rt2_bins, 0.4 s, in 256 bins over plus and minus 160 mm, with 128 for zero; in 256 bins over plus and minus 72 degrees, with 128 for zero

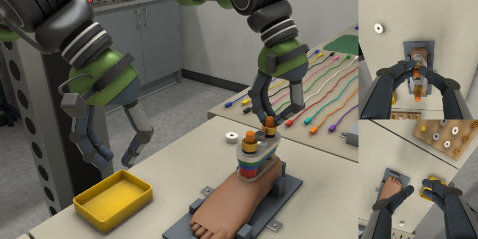R 529 -268 200, 0 0 -100, -85 -52 0, 17, tips 0 -17 145, 12 16 147, -12 16 147. L 617 46 161, -5 2 -100, 99 -13 -5, 6, tips 0 9 144, 12 -12 146, -12 -16 146. Base. Camera 866 -500 464, -60 65 -47, 75 66 -4

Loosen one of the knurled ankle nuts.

0 128 128 128 128 128 128 221 128 128 128 128 128 128 128 128 128 127 129 128 128 128 205 234 128 128 128 128 127 128 128 128 128 128 128 128
